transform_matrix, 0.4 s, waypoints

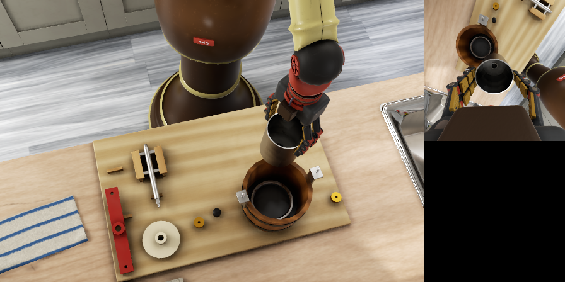R 550 248 1191, -1 -1 -100, -60 -80 1, 89. Base. Camera 1034 135 2141, -41 -4 -91, -18 98 4
matrix: 0.797 -0.604 -0.014 0.550 -0.604 -0.797 -0.007 0.248 -0.007 0.014 -1.000 1.191; gripper: 0.089
base: 0.000 0.000 0.000

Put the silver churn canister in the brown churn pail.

matrix: 0.499 -0.867 -0.002 0.635 -0.867 -0.498 -0.005 0.259 0.003 0.004 -1.000 1.190; gripper: 0.080
